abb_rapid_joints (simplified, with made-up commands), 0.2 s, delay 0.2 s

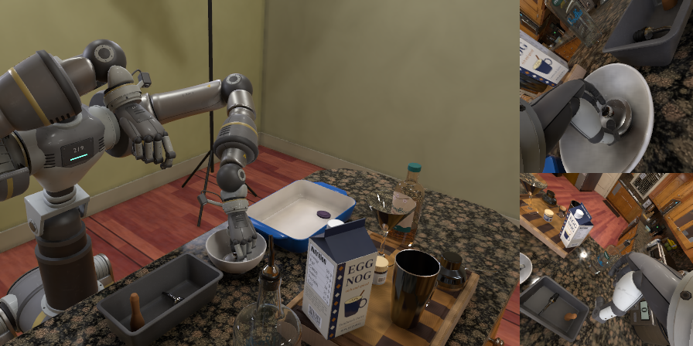R joints 137 32 -80 97 -96 97 -116, 600 -72 361, 0 0 -100, 100 0 0, 27, tips 13 11 91, 13 66 92, 5 37 62, -9 34 55, -18 33 50. L joints -46 132 44 115 65 -30 49, 607 155 28, 0 0 -100, -85 53 0, 20, tips 13 -17 90, 14 -61 92, 5 -37 59, -8 -33 53, -18 -33 47. Torso joints 205. Camera 1203 -535 718, -55 71 -44, 78 62 3
T_ROB_R: MoveAbsJ [137.0,32.1,-80.0,97.2,-95.6,96.7,-115.8], v10, fine, tool0;
T_ROB_R: g_MoveTo 27.4;
T_ROB_R: Set_thumb [13.2,11.4,91.4];
T_ROB_R: Set_index [13.3,66.4,91.6];
T_ROB_R: Set_middle [5.0,36.5,61.5];
T_ROB_R: Set_ring [-8.5,33.5,55.2];
T_ROB_R: Set_little [-17.5,32.5,50.0];
T_ROB_L: MoveAbsJ [-45.5,132.3,44.0,114.5,65.2,-29.7,49.0], v10, fine, tool0;
T_ROB_L: g_MoveTo 19.6;
T_ROB_L: Set_thumb [13.5,-16.8,90.4];
T_ROB_L: Set_index [14.0,-61.2,91.7];
T_ROB_L: Set_middle [5.2,-36.9,58.8];
T_ROB_L: Set_ring [-8.4,-33.3,52.6];
T_ROB_L: Set_little [-18.2,-33.0,46.7];
Set_torso [204.7];

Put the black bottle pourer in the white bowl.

T_ROB_R: MoveAbsJ [137.0,32.1,-80.1,97.4,-95.7,96.8,-115.2], v10, fine, tool0;
T_ROB_R: g_MoveTo 26.1;
T_ROB_R: Set_thumb [13.1,12.3,91.0];
T_ROB_R: Set_index [13.1,65.9,91.6];
T_ROB_R: Set_middle [5.0,36.5,62.8];
T_ROB_R: Set_ring [-8.5,33.8,56.3];
T_ROB_R: Set_little [-17.6,33.6,50.3];
T_ROB_L: MoveAbsJ [-45.1,132.3,43.9,114.6,65.7,-29.7,48.8], v20, fine, tool0;
T_ROB_L: g_MoveTo 18.9;
T_ROB_L: Set_thumb [13.7,-17.1,90.4];
T_ROB_L: Set_index [13.8,-61.9,91.0];
T_ROB_L: Set_middle [5.2,-36.9,61.8];
T_ROB_L: Set_ring [-8.3,-33.3,54.6];
T_ROB_L: Set_little [-18.2,-33.0,47.7];
